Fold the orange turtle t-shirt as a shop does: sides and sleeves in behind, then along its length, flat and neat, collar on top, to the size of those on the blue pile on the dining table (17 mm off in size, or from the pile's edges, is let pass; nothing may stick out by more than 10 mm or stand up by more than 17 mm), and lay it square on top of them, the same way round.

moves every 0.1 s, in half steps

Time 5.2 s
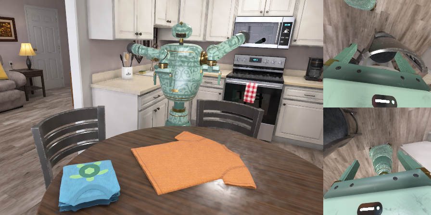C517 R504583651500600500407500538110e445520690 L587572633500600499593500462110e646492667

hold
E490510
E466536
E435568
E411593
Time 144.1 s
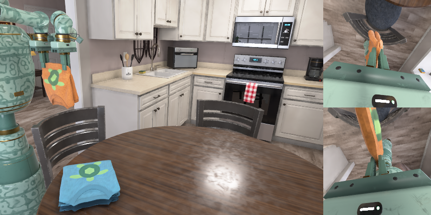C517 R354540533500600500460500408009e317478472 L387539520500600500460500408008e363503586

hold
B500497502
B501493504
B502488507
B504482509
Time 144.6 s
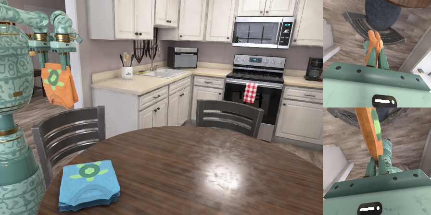C517 R354540531500600500461500408009e318478469 L387539519500600500461500408008e362503584

B505477512
B505471515
B506466518
B507462520
B508458523
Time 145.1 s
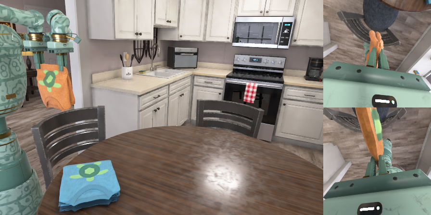C517 R353540520500600500467500406009e321478457 L387539510500600500466500406008e359503573

B509453525
B511449527
B511446529
B512443531
B512440532
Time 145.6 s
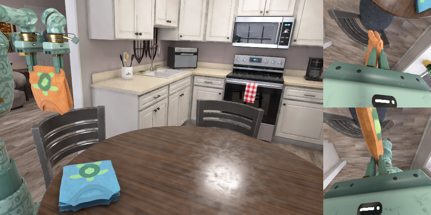C517 R355540502500600500476500403009e330478435 L390539495500600500476500403008e355503555

B513438533
B513435534
B513435535
B514433536
B514432536
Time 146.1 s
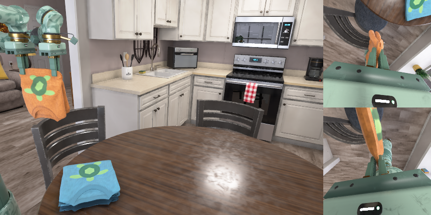C517 R359540479500600500489500401009e342478410 L395539476500600500488500401008e353503532

B514432536
B514433536
B514433536
B514435535
B513437534
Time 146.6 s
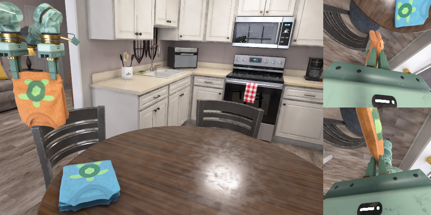C517 R367540456500600500502500400008e359478385 L403539458500600500501500400008e354503508

B513438533
B512440532
B511444530
B510447528
B510450526
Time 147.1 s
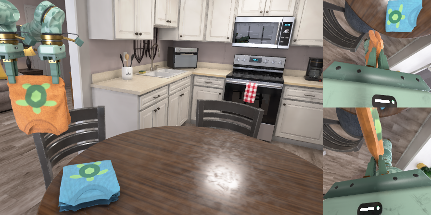C517 R376540437500600500513500401008e376478366 L411539443500600500513500401008e357503487

B509454525
B508459522
B507463520
B507468517
B505473515
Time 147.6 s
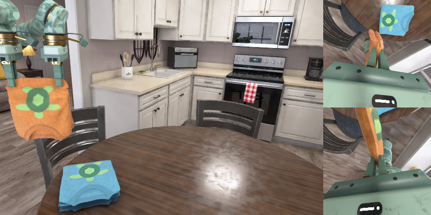C517 R384540425500600500521500402008e390478354 L418539434500600500520500402008e361503473

B504479511
B503484508
B502489506
B501494503
hold
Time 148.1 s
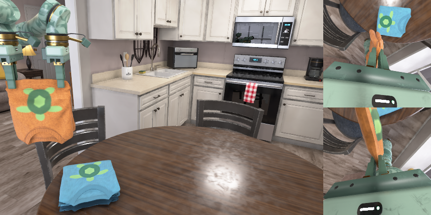C517 R387540421500600500524500403008e395478350 L421539430500600500523500403008e362503468

hold
hold
hold
hold
hold
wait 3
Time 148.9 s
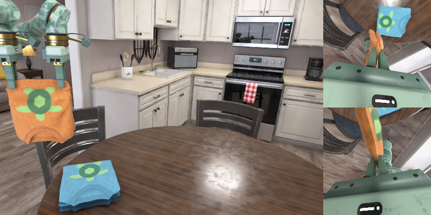C517 R387540421500600500524500403008e395478350 L421539430500600500523500403008e362503468

hold
hold
hold
hold
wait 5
B502499500
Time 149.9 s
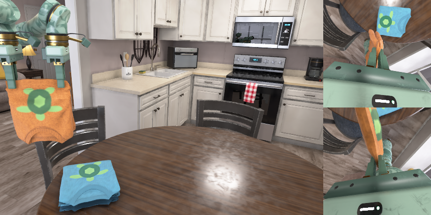C517 R387540421500600500524500403008e395478350 L421539430500600500523500403008e362503468

B505498501
B509498502
B512497502
B515496502
B518495503
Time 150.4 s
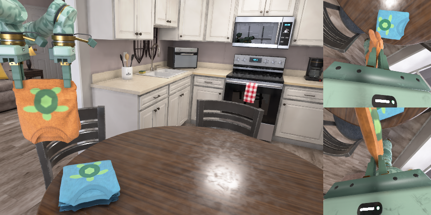C517 R393540422500600500524500403008e400478351 L427539432500600500524500403008e367503469

B521494504
B524494504
B525493504
B526493505
B526493505
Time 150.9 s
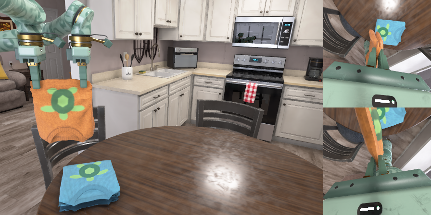C517 R405540424500600500526500403008e413478353 L439539435500600500525500403008e378503471

B526493504
B525493504
B524494504
B522494504
B519495503
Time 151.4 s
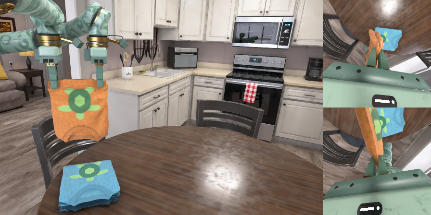C517 R418540427500600500527500404008e427478356 L452539438500600500527500404008e390503473

B517495503
B514496502
B510497502
B506499501
hold
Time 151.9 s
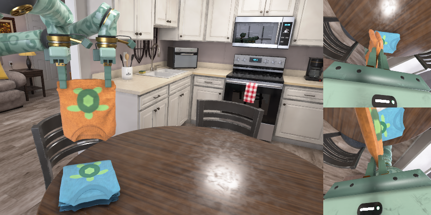C517 R424540428500600500528500404008e434478357 L457539439500600500527500404008e397503474

hold
hold
hold
hold
hold
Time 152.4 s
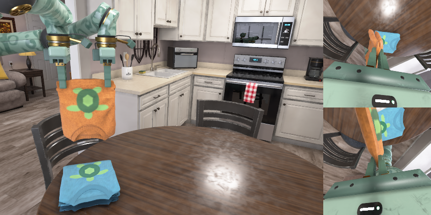C517 R423540428500600500528500404008e434478357 L457539439500600500527500404008e397503474

hold
hold
E501500
E513502
E531506
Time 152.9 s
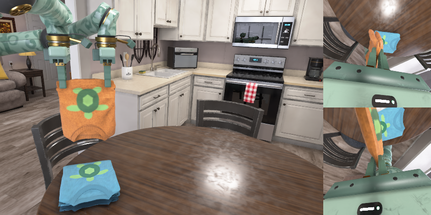C517 R423540428500600500528500404008e434478357 L457539439500600500527500404008e397503474

E543509
E538508
hold
hold
hold
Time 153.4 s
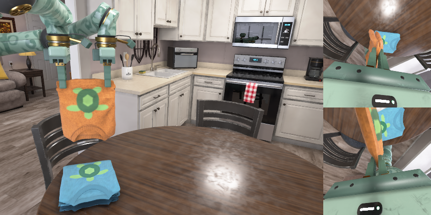C517 R423540428500600500528500404008e434478357 L457539439500600500527500404008e397503474

hold
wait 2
R500502492498500500500 L500502492498500500500
R501504484496498499500 L501504484494498499500
R502506478495498497500 L502506478495496497500
R503506474493496496500 L502506478495496497500
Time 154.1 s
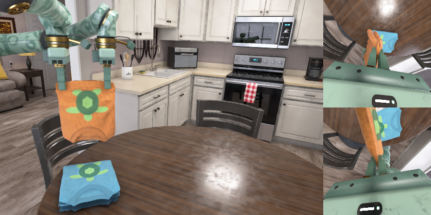C517 R424541425501600497529497404008e434478356 L457540436501600497529497404008e397504474

R504508472492496498500 L503508474493496496500
R506508473492496498500 L505510475491496496500
R506510471491496496500 L506512471491496496500
R507510467491498496500 L506512471490496498500
R507512465491496496500 L504512468488496498500
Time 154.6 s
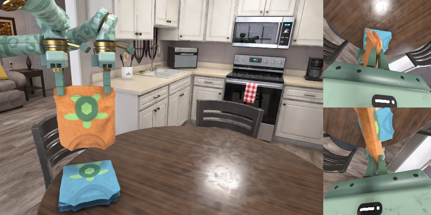C517 R426544417504599490531489406008e434477353 L459543428504599489532488406007e398507472

R507512465491496496500 L507512467489496496500
R507514465489496496500 L507514465489496496500
R509516465488496498500 L507516465489494496500
R509516463488496498500 L509516465489494496500
R509516463489496496500 L509516465489496496500
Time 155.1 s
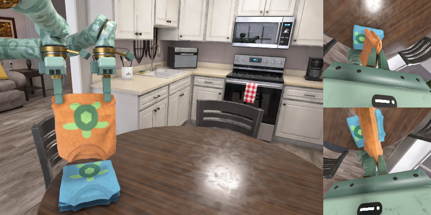C517 R428548407507598480535479409008e434476350 L461547419508598479535478409007e398512469

R509516463489496496500 L509516465489498496500
R509516465489498496500 L509518465489498496500
R511518466489500496500 L509518467489498494500
R511518466489500496500 L510518469489500494500
R511518467489500496500 L510518469489500496500
